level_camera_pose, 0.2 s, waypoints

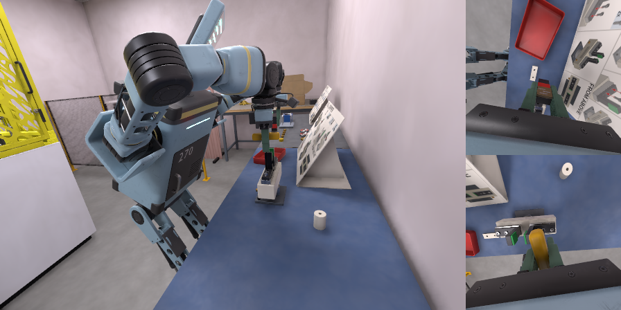R 82 217 624, 0 100 0, -18 0 -98, 17. L 160 211 905, 0 100 0, 95 0 -32, 24. Base. Camera 430, -4 35 94, 99 10 0
R521554406500600500482500402017 L540553476500600500595500468024 B500500500

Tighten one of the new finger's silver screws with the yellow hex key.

R521555406500600500436500423000 L540553476500600500595500468000
